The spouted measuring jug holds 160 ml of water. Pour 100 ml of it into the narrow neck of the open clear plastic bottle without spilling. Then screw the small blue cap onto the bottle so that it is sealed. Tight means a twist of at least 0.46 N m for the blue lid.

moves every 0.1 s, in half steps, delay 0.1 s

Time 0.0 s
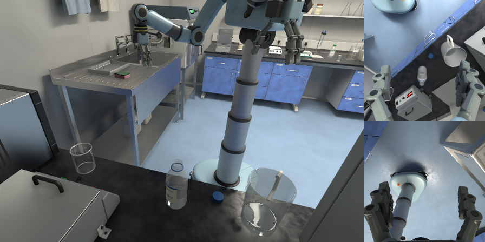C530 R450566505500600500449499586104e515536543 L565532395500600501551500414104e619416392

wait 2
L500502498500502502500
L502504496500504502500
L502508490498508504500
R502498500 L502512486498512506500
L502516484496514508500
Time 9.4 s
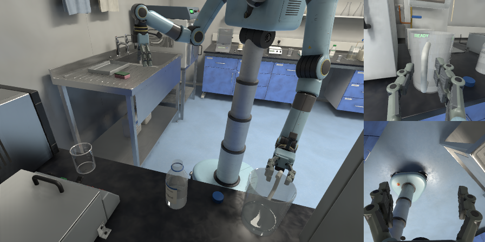C530 R450566505500600500449500586104e515536543 L581615364449492414414500551038e627548444

hold
hold
hold
hold
hold
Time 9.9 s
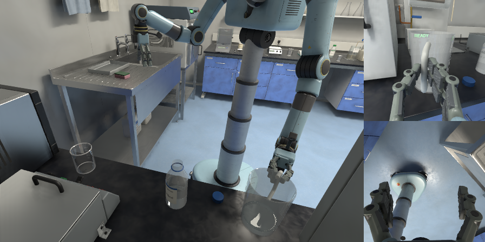C530 R450566505500600500449499586104e515536543 L581615363450492414414500551012e627548444

hold
hold
L498494496504500498500
L496488492508500494500
L492478486512500490500
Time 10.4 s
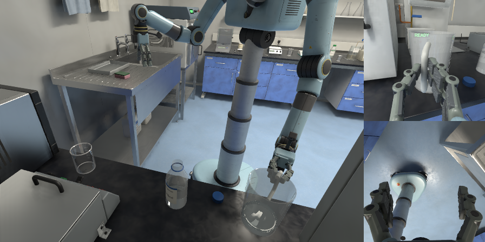C530 R450567505500600500449500586104e515536543 L580614363450496414414500550012e632548445

L488470482516500486500
L482462476520500480500
L478458472522500478500
L474460470522500480500
L474462472520500482500
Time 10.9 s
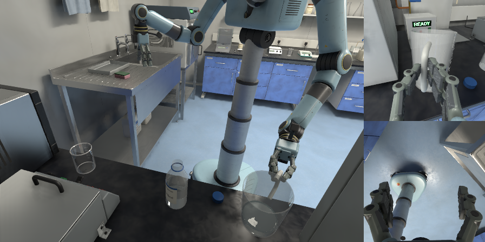C530 R450566505500600500449500586104e515536543 L575606356452522415414505551011e650543445

L476460472518500484500
L476458472518500484500
L478456478514502488500
L484456486510502492500
L490462492
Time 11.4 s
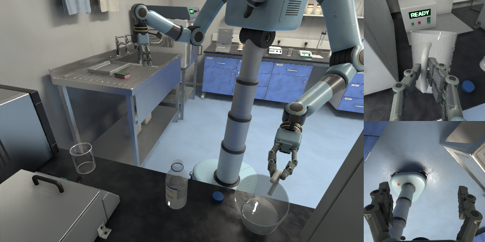C530 R450566505500600500449499586104e515536543 L570596350455541421415508552011e655538437

L496472496502500500500
L500482498
L500490500
hold
hold
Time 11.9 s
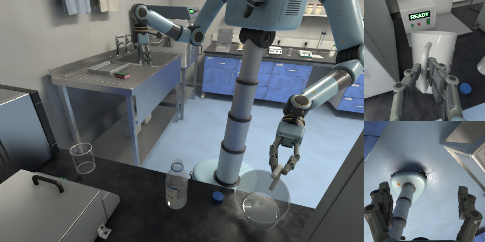C530 R450566505500600500449499586104e515536543 L569593350455543421415508552011e656537434

hold
R500494502 L500492502
R500480502e500482500 L500480500e500482500
R500464502e500464500 L500462500e500464500
R500454500e500452500 L500450500e500452500
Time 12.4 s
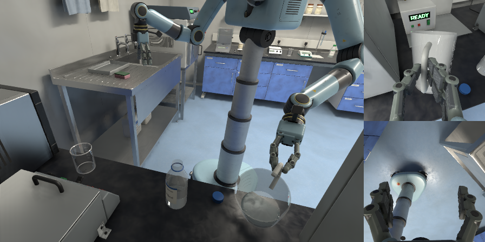C530 R450563505500600500449499586104e515532543 L569589350455542421415508552011e656533434

R500458500e502454500 L502454502e498456502
R500468500e502466500 L500466502e498466502
hold
R502498502
hold
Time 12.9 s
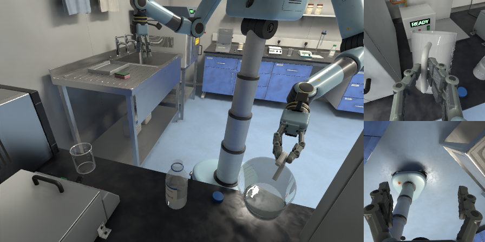C530 R450557505500600500449499586104e515526543 L569583350455543421415508552011e656527435

hold
L502496500
L500496502
L494494506500498498500
L486490514502496496500
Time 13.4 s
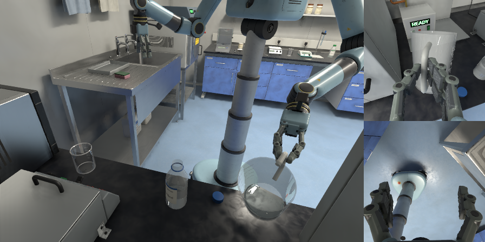C530 R450556505500600500449499586104e515526543 L569582350456543421415509552011e656527435

L474482524504494494500
L461478535506494492500
L449472547510494488500
L437466555514492484500
L425460559518492482500
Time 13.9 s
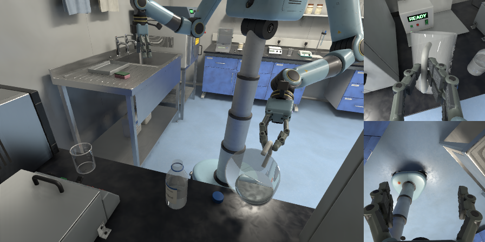C530 R450556505500600500449499586104e515526543 L560578358465553423413513548011e651531439

L417458561522492482500
L415458561524494482500
L415460559524494482500
L415462557524494484500
L415464553524494484500
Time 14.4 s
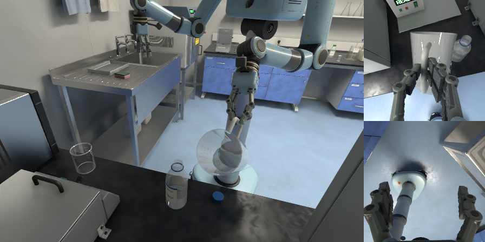C530 R450556505500600500449499586104e515526543 L538568375482574436413518546011e617540450

L419466547524496484500
L427470541522496486500
L442474533516496490500
R502498500 L454480527512498492500
L470486520508498494500
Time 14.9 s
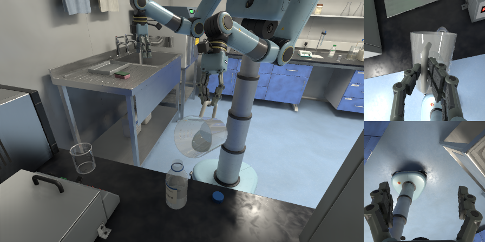C530 R450556505500600500449499586104e515526543 L521561385493586450414521547011e590535452

L482490512506498498500
L492494506504500500500
hold
hold
hold
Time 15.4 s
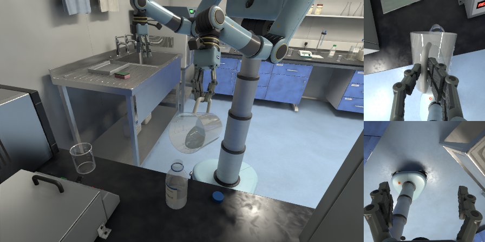C530 R450556505500600500449499586104e515526543 L518560386495588453414520547011e587534452

L500498500
hold
hold
hold
L502498502500500498500
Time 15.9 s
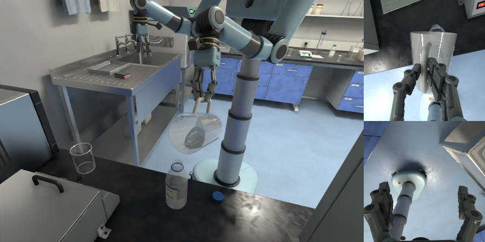C530 R450556505500600500449499586104e515526543 L518560386495588453414520547011e587534452

hold
hold
hold
hold
R474496486492500514496
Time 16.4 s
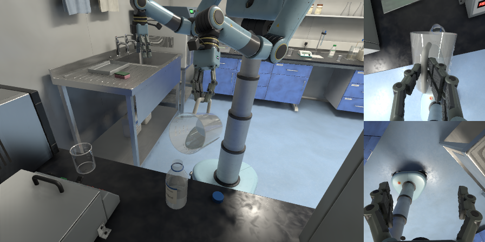C530 R450556505500600500449499586104e515526543 L518560386495588453414521547011e587534452

R452494471486498524500
R462494475488492520500
R488496488492484510504
R506498492496470504500
R512498490496456502500
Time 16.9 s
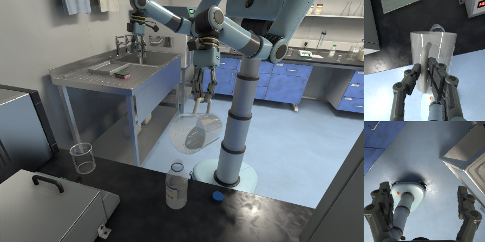C530 R444556500488599491440500580104e516526543 L518560386496588453414521547011e587534452

R516498486496442502500
R518498484496434502500
R520498484496432502500
R520496484494432502500
R520496484494430502500
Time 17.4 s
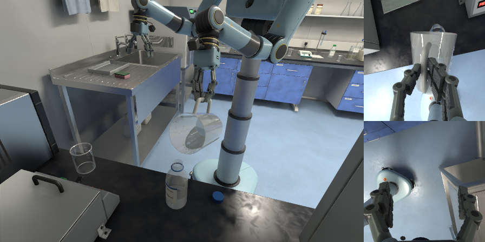C530 R449555496494598483406501535104e516527544 L518560386495588453414521547011e587534452

R518498484494432502500
R516498486496438502500
R514498488496448500500
R512498492498462500500
R508498496498476500500
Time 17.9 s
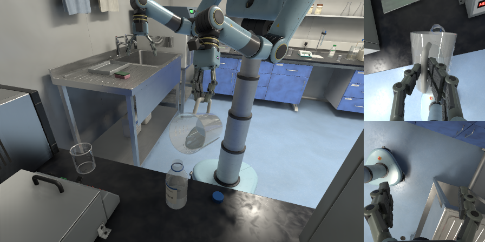C530 R452555493503598479401500488104e516526543 L518560386495588453414521547011e587534452

R504498498498488500500
R502498500
hold
hold
hold
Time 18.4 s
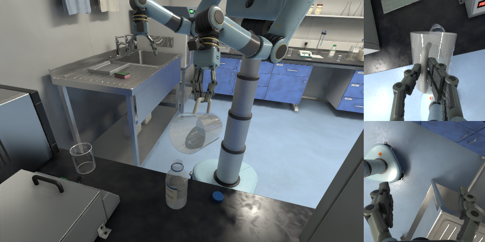C530 R453555493504598478402500480104e515526543 L518560386495588453414521547011e587534452

hold
R502498502
hold
hold
hold
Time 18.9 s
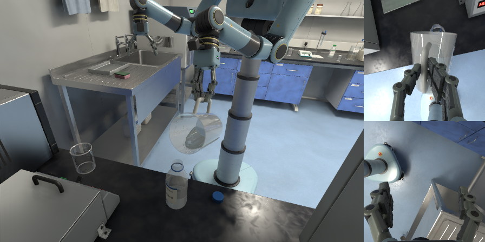C530 R453555493504598478402500480104e515526543 L518560386495588453414521547011e587534452

L500498498
L498500496
L496502492502500500500
L494504490
L494504486504500498500
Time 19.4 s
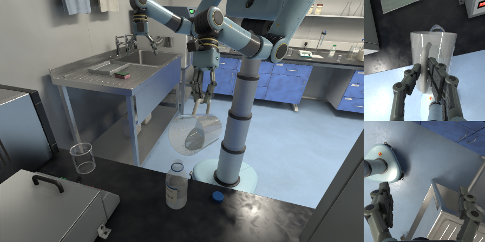C530 R453555493504598478402500481104e515526543 L517561384496588454414521548011e586533450

L492506484504500498500
L492504482504502498500
L494506486
L496502492502500500500
L498500496
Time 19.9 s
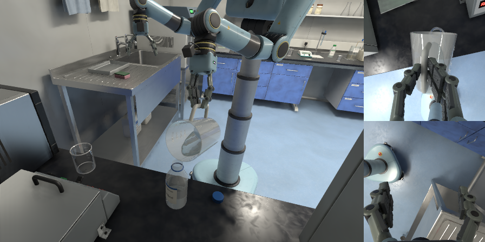C530 R453555493504598478402500481104e515526543 L515563381497590456415521549011e584531445

hold
L500498500
hold
hold
hold
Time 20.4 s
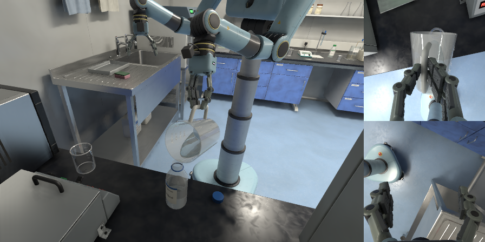C530 R453555493504598478402500481104e515526543 L515563380497590456415520548011e584531444

hold
hold
hold
hold
hold
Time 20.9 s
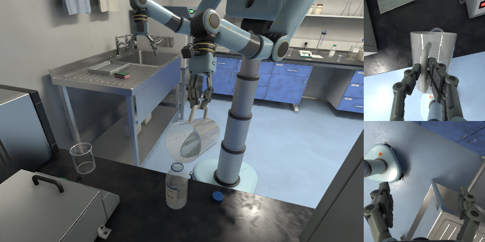C530 R453555493504598478402500481104e515526543 L515563380497590456415520548011e584531444

L500496500502502500500
L500496498502502498500
L500496496502500498500
L498496498502500498500
L498496498504500498500
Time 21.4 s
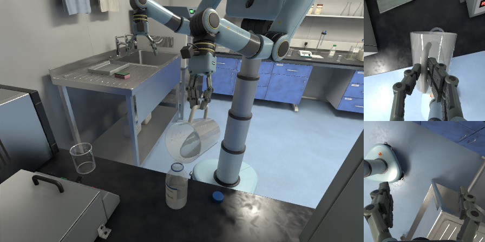C530 R453555493504598478402500481104e515526543 L515563380497591458415521549011e583531443

L498496498
L498496498502500498500
L498496498502502498500
L498496498504502498500
L500496498
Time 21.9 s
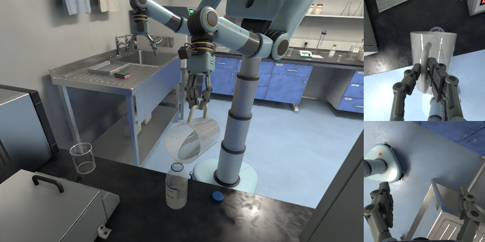C530 R453555493504598478402500481104e515526543 L514563379499592460416521551011e582529441

L500496498
L500496498502500498500
hold
L500496500502500498500
L500496500
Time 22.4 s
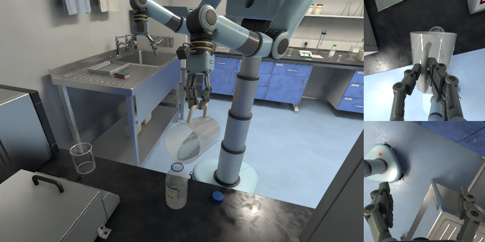C530 R453555493504598478402500481104e515526543 L514562378500592462417521551011e581528440

L500496498502500500500
hold
hold
L500496500502500498500
hold
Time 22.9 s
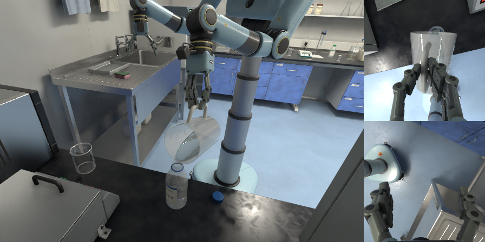C530 R453555493504598478402500481104e515526543 L514562378500593463417521551011e580528439

hold
L500498500
hold
hold
L500498500
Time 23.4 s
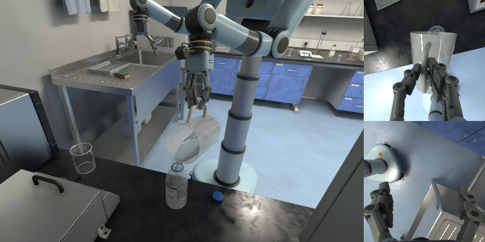C530 R453555493504598478402500481104e515526543 L514562378501593464417521551011e580527438

hold
hold
hold
hold
hold
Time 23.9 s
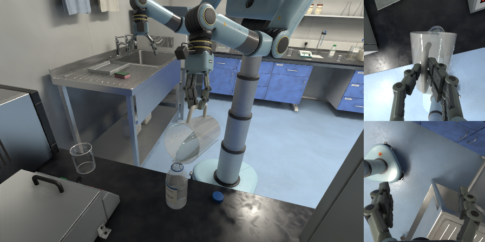C530 R453555493504598478402500481104e515526543 L513562378501593464417521551011e580527438

L500498500
L500496500502500500500
hold
hold
hold
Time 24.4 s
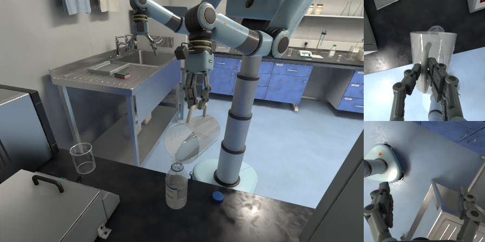C530 R453555493504598478402500481104e515526543 L513562377501594465417520552011e580527438

hold
hold
hold
L500498500
hold
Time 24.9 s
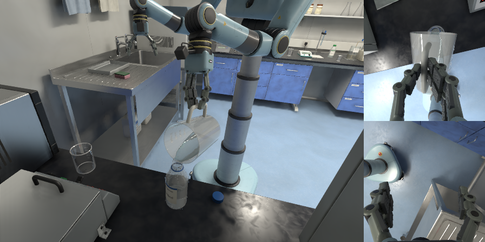C530 R453555493504598478402500481104e515526543 L513562377501593465417520552011e580527438

L500498500500500498500
hold
hold
hold
hold
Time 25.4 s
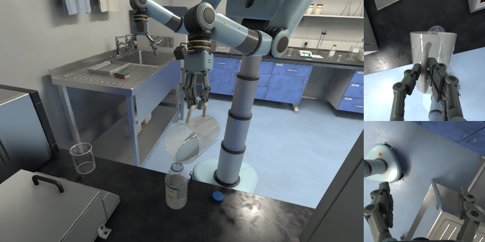C530 R453555493504598478402500481104e515526543 L513562377501593464417521552011e579527437

hold
hold
hold
hold
hold
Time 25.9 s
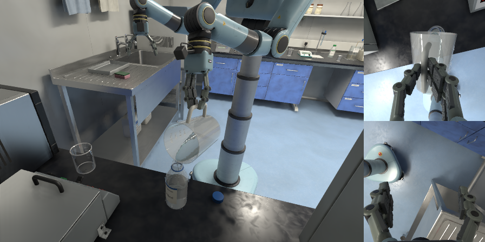C530 R453555493504598478402500481104e515526543 L513562377501593464417521552011e579527437

hold
hold
hold
hold
hold
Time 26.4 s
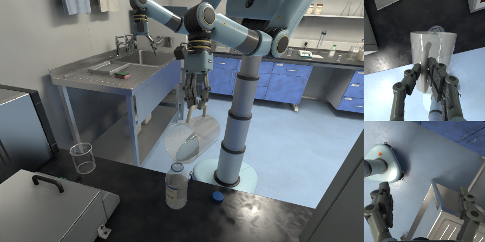C530 R453555493504598478402500481104e515526543 L513562377501593464417521552011e579527437

hold
hold
L500498500502498500500
hold
hold
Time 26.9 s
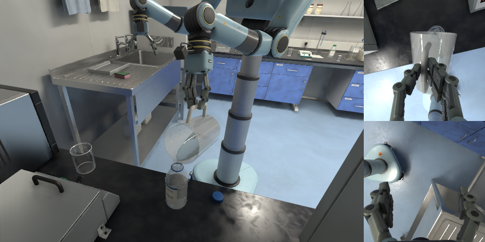C530 R453555493504598478402500481104e515526543 L513562377501594465416520551011e579527437

hold
hold
hold
hold
L502498500500498498500
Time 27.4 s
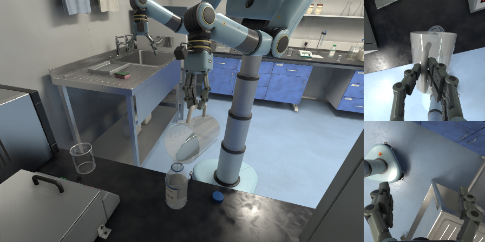C530 R453555493504598478402500481104e515526543 L513562377501594465416520551011e579527437

hold
hold
hold
L500498500
hold
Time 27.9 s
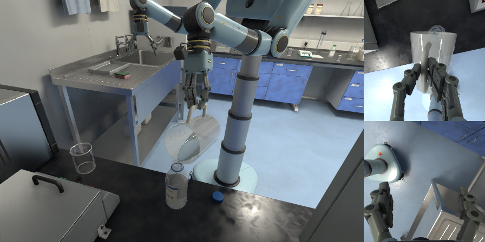C530 R453555493504598478402500481104e515526543 L513562377502594465416521550011e579526437

hold
L500498500502500500500
hold
hold
hold
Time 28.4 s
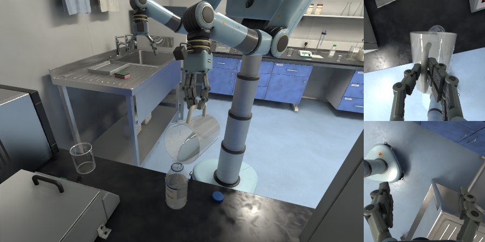C530 R453555493504598478402500481104e515526543 L513562377502594466416521550011e578526437

hold
hold
hold
hold
hold
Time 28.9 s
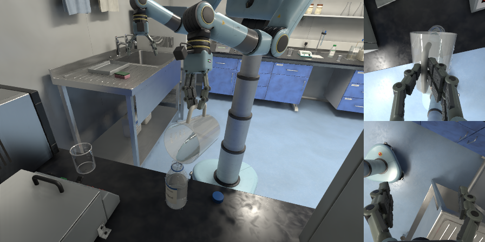C530 R453555493504598478402500481104e515526543 L513562377502594466416521550011e578526437

L500498500
hold
hold
hold
hold
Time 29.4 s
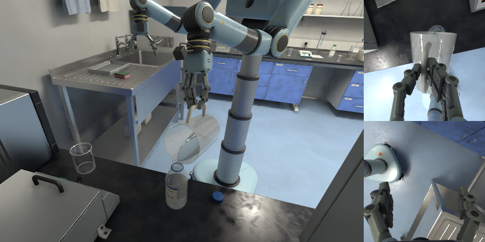C530 R453555493504598478402500481104e515526543 L513562377503594466416521550011e578526436

hold
hold
L500498500502500498500
hold
hold
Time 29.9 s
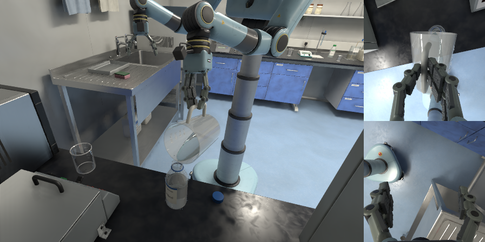C530 R453555493504598478402500481104e515526543 L513562377503594466416521551011e578525436

hold
hold
hold
hold
L500498500
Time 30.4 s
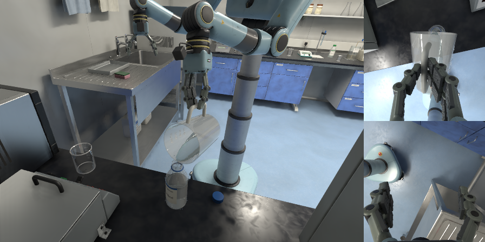C530 R453555493504598478402500481104e515526543 L513562377503594466416521551011e578526436

hold
hold
hold
hold
hold
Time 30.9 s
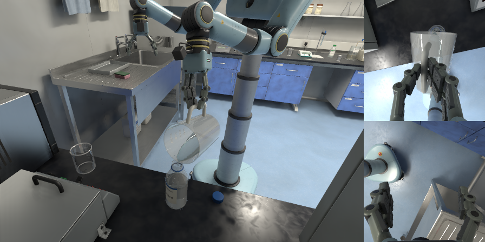C530 R453555493504598478402500481104e515526543 L513561377503594466416521551011e578525436

hold
hold
L500498498
hold
hold
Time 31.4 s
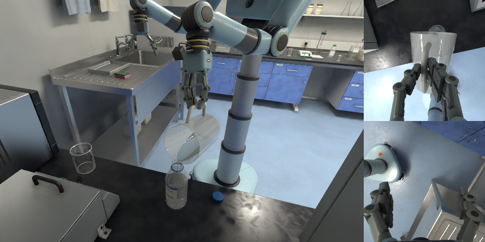C530 R453555493504598478402500481104e515526543 L513561376503594467416521551011e577525436

hold
hold
hold
hold
hold
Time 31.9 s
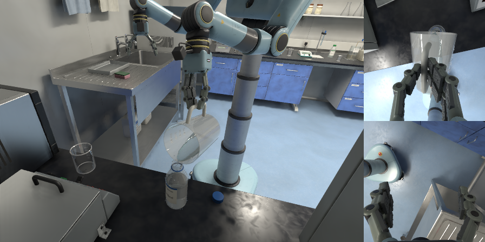C530 R453555493504598478402500481104e515526543 L513561376503594467416521551011e577525436

hold
hold
hold
hold
hold
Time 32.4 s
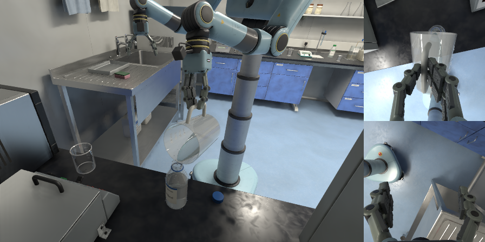C530 R453555493504598478402500481104e515526543 L513561376503594467416521551011e577525436

hold
L500498500502500498500
hold
L500498500502502500500
hold
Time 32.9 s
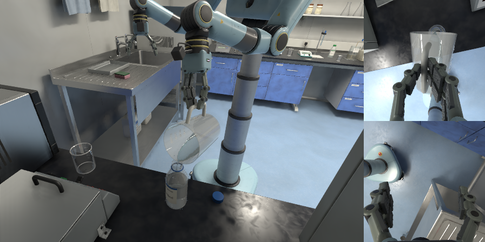C530 R453555493504598478402500481104e515526543 L512561376504594467417521551011e577525435

hold
hold
hold
hold
hold
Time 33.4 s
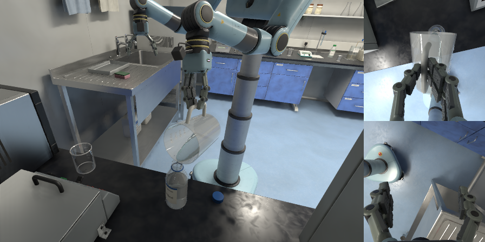C530 R453555493504598478402500481104e515526543 L513561376503594467417521551011e577525435

L500498500
hold
hold
hold
hold
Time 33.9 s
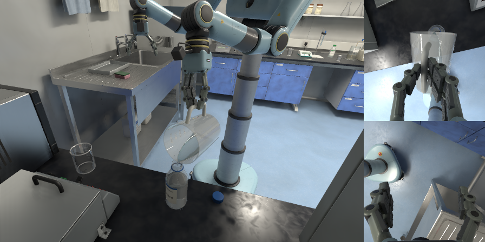C530 R453555493504598478402500481104e515526543 L512561376503594467417521552011e577525435

hold
hold
L500498500500500498500
hold
hold
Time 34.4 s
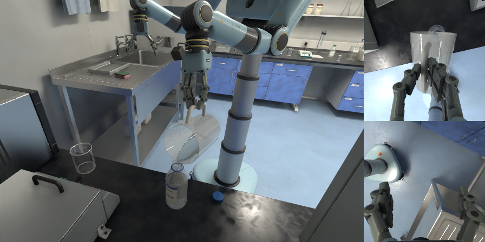C530 R453555493504598478402500481104e515526543 L512561376504594467417521552011e577524435

L502498500502500500500
hold
hold
hold
hold
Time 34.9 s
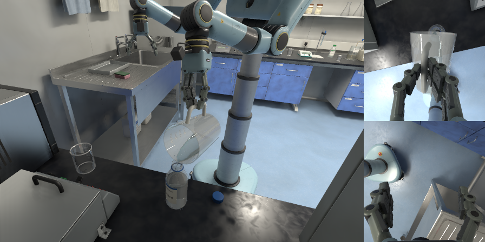C530 R453555493504598478402500481104e515526543 L512561376504595468417521552011e577524435

L500498500
hold
hold
hold
hold
